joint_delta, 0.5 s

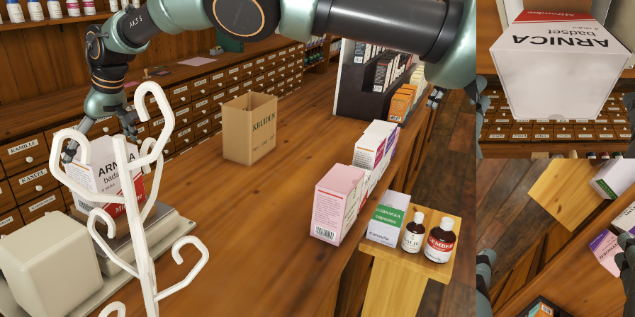R joints 57 0 59 0 -116 -90, 657 -237 222, 0 0 -100, 0 100 0, 126, tips 0 -75 146, 12 74 147, -12 74 147. L joints -50 118 47 137 -49 -82, 479 797 256, 21 27 -94, -71 70 4, 126, tips 0 82 141, 12 -79 143, -12 -79 143. Torso joints 939. Camera -249 625 584, 87 -16 -47, -19 -98 -1

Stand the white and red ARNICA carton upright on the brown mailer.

R501500497500501500500 L690477557337392562499t500501500i500499499m500500500
